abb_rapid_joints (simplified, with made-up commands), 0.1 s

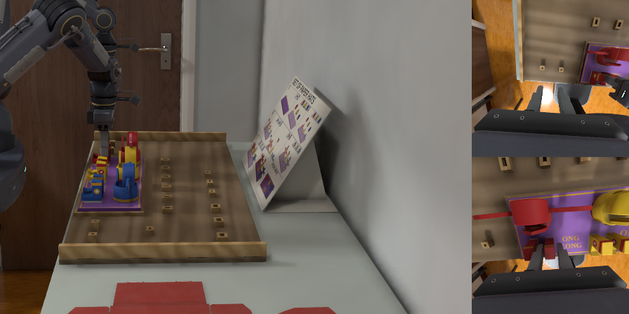R joints -30 57 22 91 -40 57 74, 382 124 73, 1 0 -100, 0 -100 0, 26. L joints -5 7 -17 110 -20 61 -2, 372 324 183, 0 0 -100, 0 -100 0, 29. Torso joints 513. Base. Camera 515 -1694 631, 12 95 -30, 99 -11 4
T_ROB_R: MoveAbsJ [-30.3,57.0,22.0,90.8,-40.0,56.9,74.2], v10, fine, tool0;
T_ROB_R: g_MoveTo 26.1;
T_ROB_L: MoveAbsJ [-5.5,6.6,-17.4,110.5,-20.3,60.5,-2.1], v10, fine, tool0;
T_ROB_L: g_MoveTo 29.1;
Set_torso [512.9];
Set_base [0.0,0.0,0.0];

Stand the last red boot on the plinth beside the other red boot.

T_ROB_R: MoveAbsJ [-30.5,57.0,21.9,90.8,-40.2,56.8,74.3], v10, fine, tool0;
T_ROB_R: g_MoveTo 31.2;
Set_base [0.0,-0.2,0.0];
